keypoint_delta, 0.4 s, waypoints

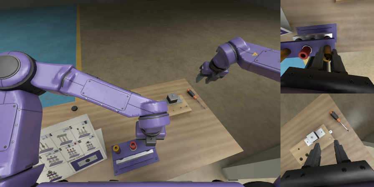R 331 389 419, 6 94 34, 99 0 -17, 38. L 33 456 137, 0 100 0, 100 0 0, 23. Base. Head 0 50. Camera 701, 0 77 64, 100 0 0

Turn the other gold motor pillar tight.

R500500500 L501500500473500467526500534 B500500500
